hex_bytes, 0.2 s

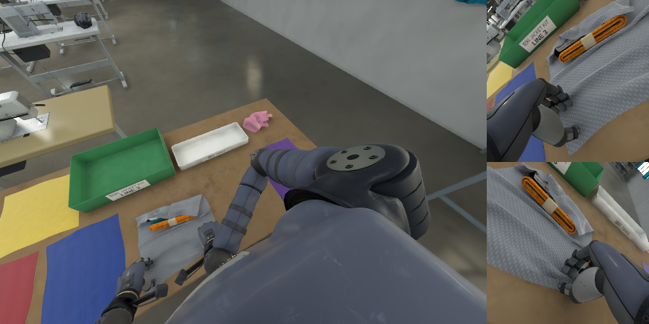R -129 685 104, 0 100 0, -50 0 87, 13, tips 15 34 124, 21 62 125, 4 63 125, -12 58 122, -28 60 110. L -320 684 -7, 0 100 0, 49 0 -87, 34, tips 15 -22 124, 21 -72 126, 4 -71 125, -13 -72 121, -28 -74 109. Base. Head -40 56. Camera 699, 0 83 56, 100 0 0

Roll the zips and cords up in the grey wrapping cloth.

800800800800800800D727FF7F47FF8008008008008008008008008008008008007FC8167D781D7FB8028FC7FE8308007FF7CC7F78017C38038007CF8007FF7CF800800800800800800
